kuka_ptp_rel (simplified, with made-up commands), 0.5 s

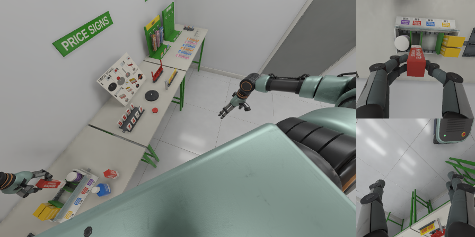R joints -31 88 105 79 -60 -73, 358 -507 291, 0 0 -100, 0 100 0, 126, tips 0 -75 146, 12 74 147, -12 74 147. L joints 8 49 69 49 -84 -61, 424 584 222, 0 -1 -100, -70 71 0, 28, tips 0 24 145, 12 -22 147, -12 -22 146. Torso joints 945. Base. Camera 115 -27 911, 46 -21 -86, -42 -91 0

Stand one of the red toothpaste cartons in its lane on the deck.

R: PTP_REL {A1 1.02, A2 -1.25, A3 0.00, A4 -0.85, A5 -1.28, A6 -0.23}
L: PTP_REL {A1 0.42, A2 -0.35, A3 -0.77, A4 -0.38, A5 0.19, A6 -0.48}
L: GRIP(13.7)
